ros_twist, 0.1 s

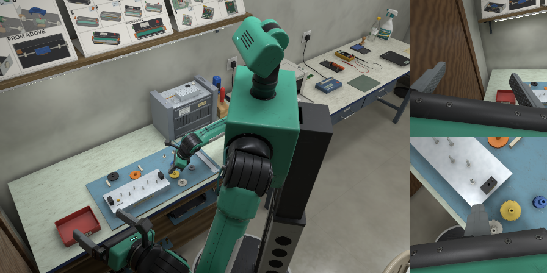R 416 -165 125, 48 11 -87, 19 -98 -1, 0. L 399 466 623, 89 -45 -7, -44 -82 -37, 110. Base. Camera 101 849 1278, 11 -74 -66, -99 -17 2

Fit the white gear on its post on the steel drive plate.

right_twist: {linear: {x: -0.058, y: -0.027, z: -0.006}, angular: {x: -0.03, y: 0.03, z: 0.09}}
right_gripper: {position: 0.011}
left_twist: {linear: {x: -0.003, y: -0.003, z: 0.002}, angular: {x: 0.00, y: 0.00, z: 0.00}}
left_gripper: {position: 0.110}
cmd_vel: {linear: {x: 0.000, y: 0.000}, angular: {z: 0.00}}
